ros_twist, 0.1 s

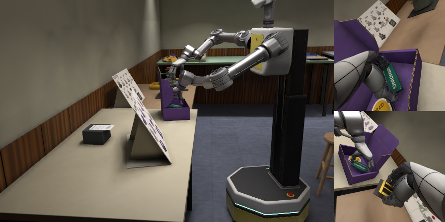R 600 -302 981, 14 10 -98, 81 55 18, 39, tips 14 21 134, 25 75 136, 6 76 135, -11 76 131. L 638 -77 834, 0 0 -100, -71 71 0, 85, tips 10 -1 134, 25 -102 136, 7 -102 135, -11 -102 131. Base. Camera 846 1962 1385, -7 -96 -28, -100 8 -3

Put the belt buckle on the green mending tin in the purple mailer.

right_twist: {linear: {x: 0.002, y: -0.003, z: -0.002}, angular: {x: 0.00, y: 0.00, z: 0.00}}
right_gripper: {position: 0.024}
right_thumb: {thumb_x: 0.000, thumb_y: 0.000, thumb_z: 0.000}
right_index: {index_x: 0.000, index_y: 0.000, index_z: 0.000}
right_middle: {middle_x: 0.000, middle_y: 0.000, middle_z: 0.000}
right_ring: {ring_x: 0.000, ring_y: 0.000, ring_z: 0.000}
left_twist: {linear: {x: 0.000, y: 0.005, z: -0.082}, angular: {x: 0.00, y: 0.00, z: 0.00}}
left_gripper: {position: 0.070}
left_thumb: {thumb_x: 0.000, thumb_y: 0.000, thumb_z: 0.000}
left_index: {index_x: 0.000, index_y: 0.000, index_z: 0.000}
left_middle: {middle_x: 0.000, middle_y: 0.000, middle_z: 0.000}
left_ring: {ring_x: 0.000, ring_y: 0.000, ring_z: 0.000}
cmd_vel: {linear: {x: 0.000, y: 0.000}, angular: {z: 0.00}}
